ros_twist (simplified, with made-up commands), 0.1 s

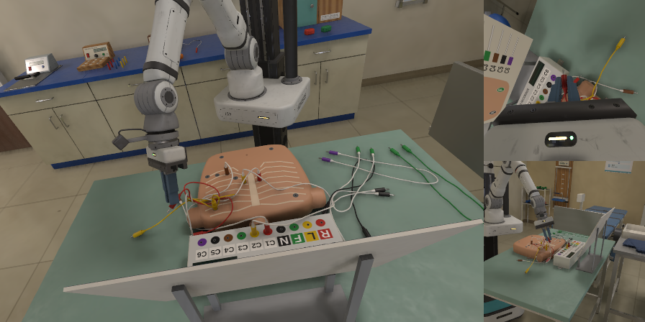R 701 105 954, 40 15 -90, -34 -89 -30, 11. Base. Camera 992 486 1374, -67 -41 -62, -42 90 -14

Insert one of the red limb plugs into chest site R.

twist: {linear: {x: -0.121, y: 0.138, z: 0.057}, angular: {x: 0.81, y: 0.24, z: -0.84}}
gripper: {position: 0.000}
cmd_vel: {linear: {x: 0.000, y: 0.000}, angular: {z: 0.00}}
